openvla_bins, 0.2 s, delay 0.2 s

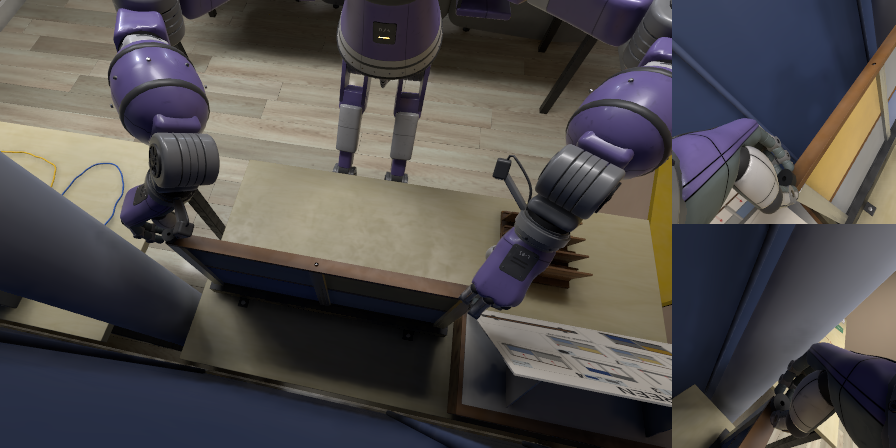R -289 16 651, 4 42 91, -100 2 3, 18, tips 15 31 124, 24 64 125, 6 63 125, -10 42 57. L 222 103 592, 5 41 91, 57 -76 31, 17, tips 16 -31 124, 24 -63 125, 6 -64 125, -10 -42 56. Base. Camera 1657, -4 -42 -91

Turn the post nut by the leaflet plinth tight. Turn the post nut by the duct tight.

128 128 128 129 134 142 8 128 124 129 128 129 128 128 129 129 128 128 128 128 128 128 127 133 139 6 128 129 129 128 128 128 128 128 128 128 127 127 128 128 128
